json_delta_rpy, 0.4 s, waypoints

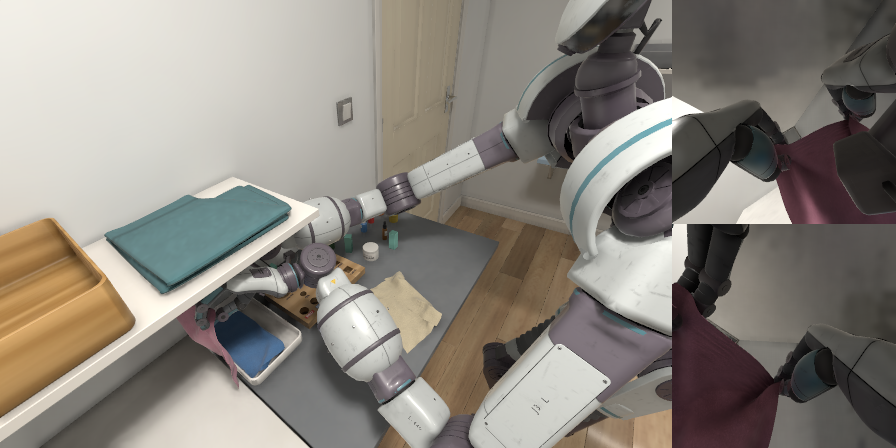R 933 218 245, 62 62 -49, 34 35 87, 0, tips 18 48 154, 30 59 154, 5 60 154. L 770 280 244, 57 59 -58, -41 -41 -82, 0, tips 22 -52 150, 29 -69 153, 6 -68 152. Base. Camera 352 606 755, 28 -78 -57, -96 -27 -9

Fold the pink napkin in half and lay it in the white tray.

{"right": {"position": {"x": 10.7, "y": 25.6, "z": -0.3}, "rotation": {"roll": 0.9, "pitch": -0.9, "yaw": 0.0}, "thumb": {"thumb_x": 4.5, "thumb_y": 19.8, "thumb_z": -6.2}, "index": {"index_x": -1.4, "index_y": -10.0, "index_z": -4.4}, "middle": {"middle_x": 0.5, "middle_y": -5.0, "middle_z": -2.0}}, "left": {"position": {"x": 10.4, "y": 26.1, "z": -0.1}, "rotation": {"roll": 1.0, "pitch": -1.1, "yaw": -0.4}, "thumb": {"thumb_x": 1.3, "thumb_y": -7.6, "thumb_z": -2.8}, "index": {"index_x": -0.2, "index_y": 7.5, "index_z": -2.8}, "middle": {"middle_x": 0.0, "middle_y": 0.2, "middle_z": 0.6}}, "base": {"forward": -0.2, "left": 0.0, "turn_left": 0.0}}
